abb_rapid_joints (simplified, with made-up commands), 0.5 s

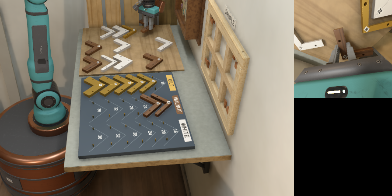R joints -8 1 101 0 78 -29, 657 88 59, 0 0 -100, -61 79 0, 23. Camera 254 -1600 946, 18 76 -62, 97 -23 0
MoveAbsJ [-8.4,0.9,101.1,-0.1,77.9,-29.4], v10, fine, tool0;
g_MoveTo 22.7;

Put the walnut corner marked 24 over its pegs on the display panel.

MoveAbsJ [3.2,-3.1,102.9,-0.1,80.1,-41.0], v300, fine, tool0;
g_MoveTo 0.0;
